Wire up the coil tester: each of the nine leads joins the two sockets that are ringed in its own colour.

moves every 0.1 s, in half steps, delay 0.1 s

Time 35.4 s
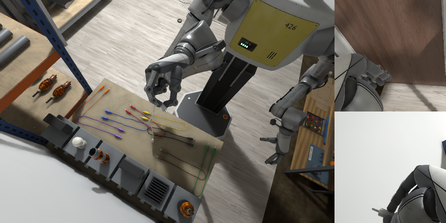C567 R503594292492541409412454487000t518540622i519562623m507548568r489547560e504666367 L648719290479598498489500599104t509510633i525388635m507387635r489387631e714675382

Rt496520491
Rt496520491
Rt496520491
Rt496520491
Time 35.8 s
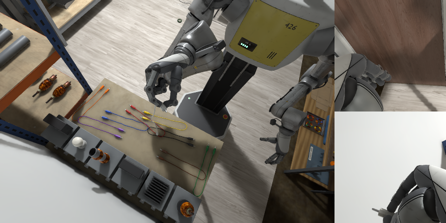C567 R503594292492541409412454487000t518540622i519562623m507548568r489547560e504666367 L648719290479598498489500599104t509510633i525388635m507387635r489387631e714675382

Rt496520491
Rt496520491
Rt496520491
Rt496520491i504481489
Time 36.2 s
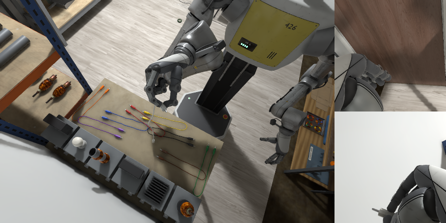C567 R503594292492541409412454487000t518540622i519562623m507548568r489547560e504666367 L648719290479598498489500599104t509510633i525388635m507387635r489387631e714675382

Rt496520491
Rt496520490
Rt496520490
Rt496520490
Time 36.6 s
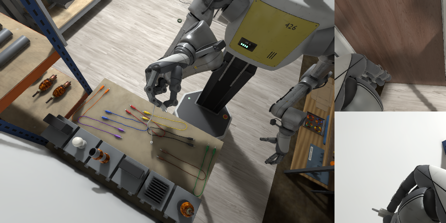C567 R503594292492541409412454487000t518540622i519562623m507548568r489547560e504666367 L648719290479598498489500599104t509510633i525388635m507387635r489387631e714675382

Rt496520491
Rt496520491
Rt496520491
Rt496520491
